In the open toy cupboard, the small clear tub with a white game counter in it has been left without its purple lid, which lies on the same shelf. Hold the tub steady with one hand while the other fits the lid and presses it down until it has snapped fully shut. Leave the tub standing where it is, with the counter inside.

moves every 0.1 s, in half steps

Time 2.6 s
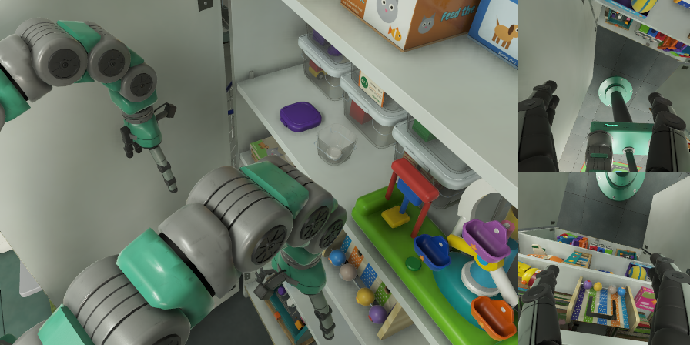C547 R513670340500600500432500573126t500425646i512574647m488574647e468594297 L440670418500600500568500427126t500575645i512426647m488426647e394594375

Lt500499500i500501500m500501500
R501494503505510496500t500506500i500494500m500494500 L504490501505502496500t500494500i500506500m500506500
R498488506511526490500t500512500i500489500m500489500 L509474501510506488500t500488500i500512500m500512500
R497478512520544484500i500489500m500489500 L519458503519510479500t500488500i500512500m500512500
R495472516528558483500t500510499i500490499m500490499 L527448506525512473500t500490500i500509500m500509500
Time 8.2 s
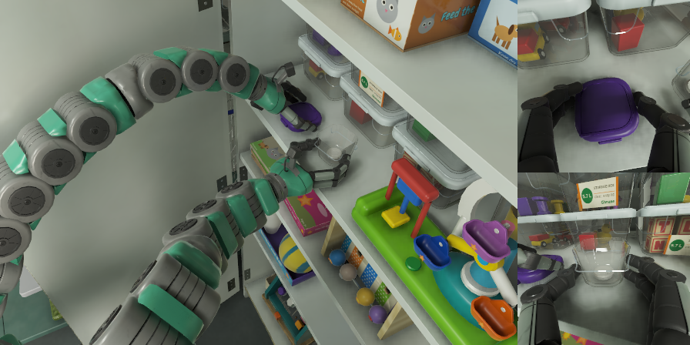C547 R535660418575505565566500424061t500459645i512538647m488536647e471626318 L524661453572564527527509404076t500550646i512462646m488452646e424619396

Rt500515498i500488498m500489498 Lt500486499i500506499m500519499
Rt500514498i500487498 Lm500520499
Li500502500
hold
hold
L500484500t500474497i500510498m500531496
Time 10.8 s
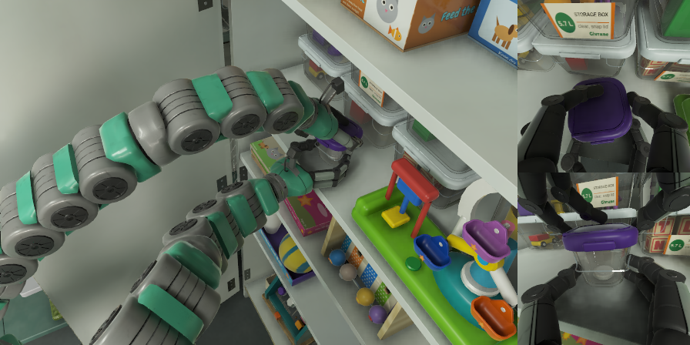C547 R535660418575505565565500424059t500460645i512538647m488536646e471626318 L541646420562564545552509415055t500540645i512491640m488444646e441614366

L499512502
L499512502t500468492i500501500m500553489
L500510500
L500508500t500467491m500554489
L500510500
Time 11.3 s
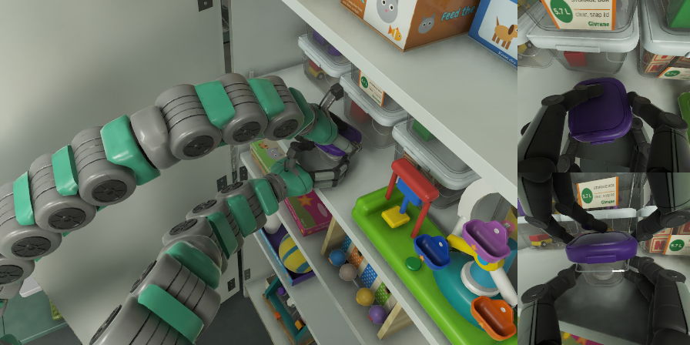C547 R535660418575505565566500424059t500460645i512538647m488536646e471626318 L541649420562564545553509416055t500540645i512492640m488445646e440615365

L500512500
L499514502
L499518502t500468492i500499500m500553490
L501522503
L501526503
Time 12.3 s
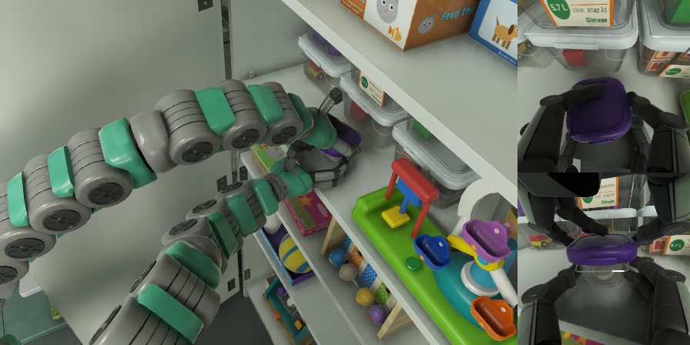C547 R535660418575505565566500424059t500460645i512538647m488535646e471626318 L541649420562563546553511416055t500539644i512491640m488444646e440614364

hold
R500502500
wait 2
L500500500t500467491i500499501m500549493
L500498500t500469492i500498501m500547493
Lt500470492i500497501
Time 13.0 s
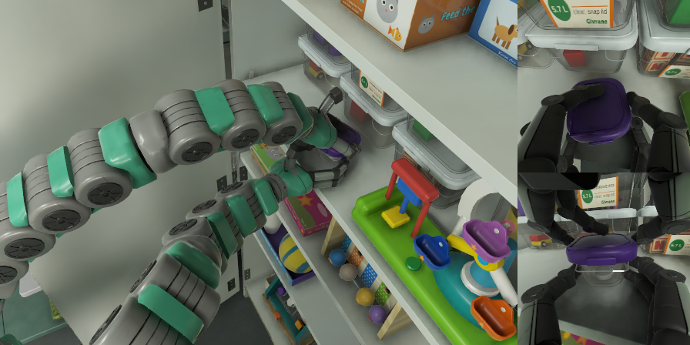C547 R535660418575505565566500424059t500460645i512538646m488535646e471626318 L541650420562563547553510416055t500539644i512491640m488444646e439614364

Lt500470493m500546494
Lt500471493
Lt500469492m500547493
Rt500511498i500491499m500492499 Lt500475495i500501500m500537497
Rt500504500i500497500m500497500 L500502500t500492499i500501500m500513501
Rt500499500i500501500m500501500 L500504500t500501500i500499500m500499500
Rt500499500 Lt500501500i500498500m500499500
Rt500498500i500502500m500502500 Lt500502500i500497500m500499500
Rt500498500i500503500m500503500 Lt500502500i500496501m500499501
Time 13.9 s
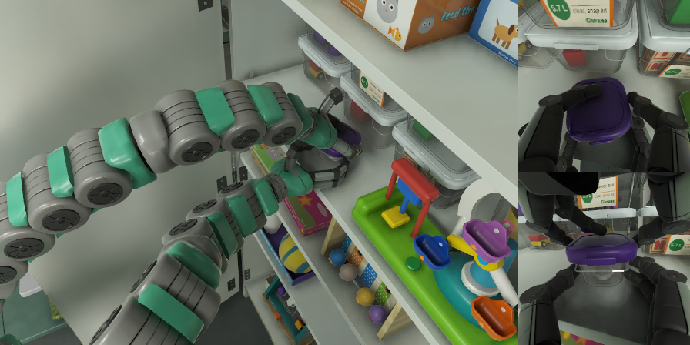C547 R535660418575505565565500424064t500457645i512540647m488537647e471626318 L541650420563563547553510416060t500542645i512488641m488441646e439614364

R498500499t500495500i500506500m500507500 Lt500505500i500489502m500495500
R488498492t500490500i500511500m500513500 L492494495t500511501i500471505m500490501
R478498483m500512500 L482486488t500515501i500452504m500487501
R465496470t500494500 L470474476t500513500i500452501m500489500
R454498460 L457468467t500508500i500474500m500496500
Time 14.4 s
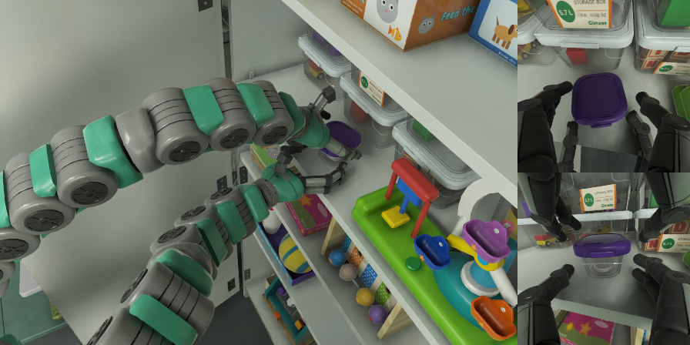C547 R529659412575505565565500424085t500448646i512550647m488550647e469624314 L536646416563562547553510416106t500557645i512442646m488426647e435610361

R444498454 L441472459i500493500m500501500
R442492450 L433478453i500503501m500504500
R440492449 L429480451m500504500
R444492451 L433484456m500504500
R450492455 L440488463m500504500
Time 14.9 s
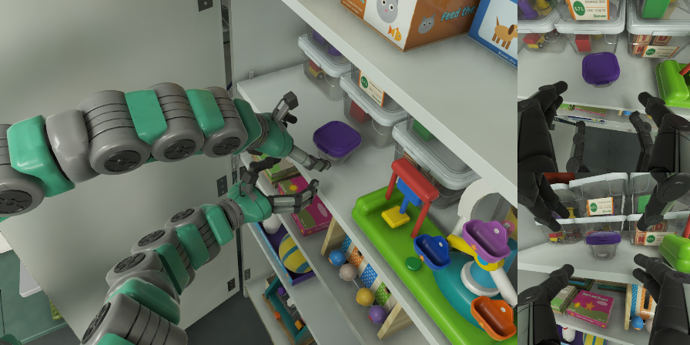C547 R513657399575505566566500425086t500448646i512551647m488551647e463620301 L518640404563562547553510416106t500560645i512441646m488432647e418599348

R463496466 L452490471m500505500
R479496481 L475494484m500505500
Lm500504500
Lm500504500
L500500500m500504500
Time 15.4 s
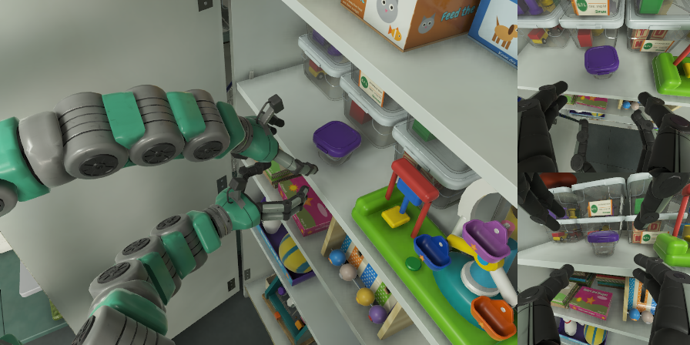C547 R510656396575505565566500424086t500448646i512551647m488551647e461618297 L514639401563562546553510416103t500559646i512441646m488438647e412596344

hold
Lm500502500
hold
hold
hold
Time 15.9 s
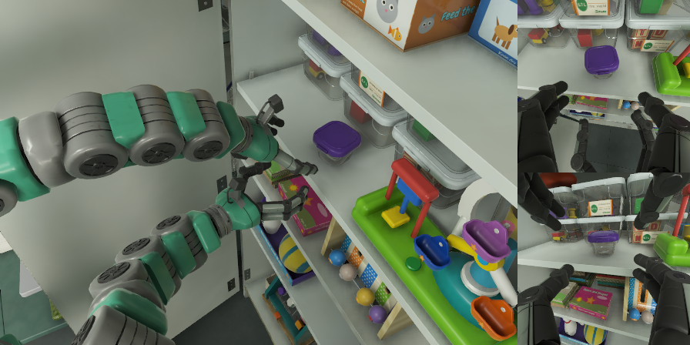C547 R510656396575505565566500424086t500448646i512551647m488551647e461618297 L514639401563563546553510416101t500559646i512441646m488441647e412596344

hold
hold
hold
hold
hold
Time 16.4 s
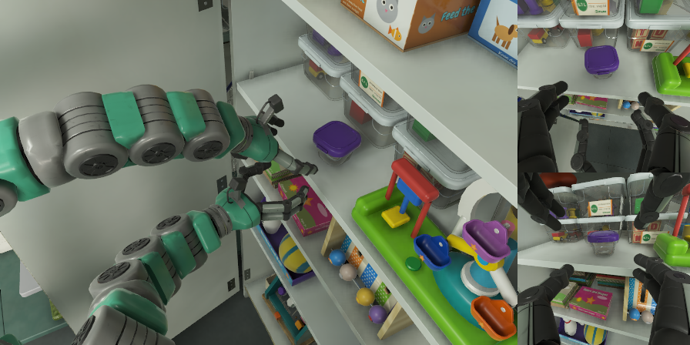C547 R510656396575505565566500424086t500448646i512551647m488551647e461618297 L514639401563563546553510416101t500559646i512441646m488441647e412596344

done
